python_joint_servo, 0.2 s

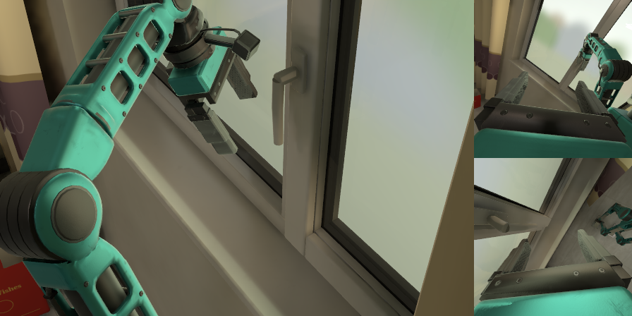R joints 160 -13 117 78 4 91 85, 293 -477 1347, -18 -36 -92, -62 76 -18, 94. L joints 85 45 -12 132 -83 70 50, 291 90 1397, 46 -89 -7, -85 -46 27, 94. Torso joints 210. Camera -300 -100 1907, 63 -40 -67, -56 -83 -3
right.servo_j([2.791, -0.229, 2.044, 1.366, 0.066, 1.582, 1.482])
right.gripper.move(0.094)
left.servo_j([1.482, 0.792, -0.217, 2.303, -1.452, 1.227, 0.866])
left.gripper.move(0.094)
torso.move(0.210)

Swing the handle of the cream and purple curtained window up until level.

right.servo_j([2.806, -0.255, 2.077, 1.427, 0.011, 1.480, 1.381])
